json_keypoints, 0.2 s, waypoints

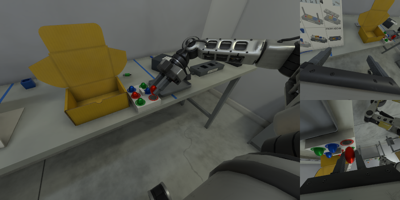R 419 -221 73, -1 76 -65, -100 -1 1, 28. L 284 336 218, 72 -38 -58, -45 -89 2, 110. Base. Head -28 42. Camera 114 -39 336, 66 -35 -67, -47 -88 0
{"right": {"points": [420.9, -312.2, 151.1, 443.7, -220.4, 73.3, 395.2, -221.0, 73.6]}, "left": {"points": [197.4, 381.0, 287.4, 254.8, 277.6, 219.4, 313.4, 393.6, 216.5]}, "base": [0.0, 0.0, 0.000], "head": [-0.489, 0.731]}

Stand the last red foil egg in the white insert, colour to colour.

{"right": {"points": [420.3, -311.8, 123.0, 446.8, -219.6, 45.5, 390.4, -220.5, 45.8]}, "left": {"points": [197.7, 380.8, 287.4, 255.1, 277.3, 219.4, 313.7, 393.3, 216.5]}, "base": [0.1, 0.1, 0.000]}
